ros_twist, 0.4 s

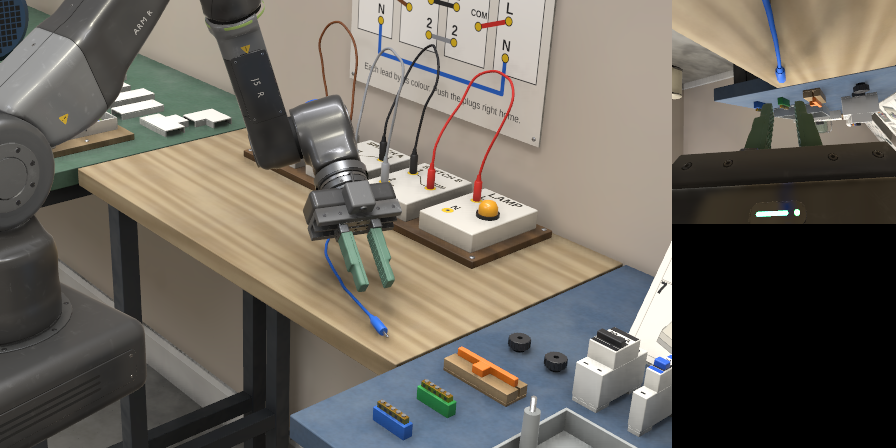R 436 -236 860, -40 -70 -59, 87 -50 0, 23. Base. Camera -528 -939 1473, 71 57 -41, 63 -77 3

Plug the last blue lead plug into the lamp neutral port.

twist: {linear: {x: -0.008, y: -0.009, z: -0.038}, angular: {x: 0.00, y: 0.00, z: 0.00}}
gripper: {position: 0.023}
cmd_vel: {linear: {x: 0.000, y: 0.000}, angular: {z: 0.000}}
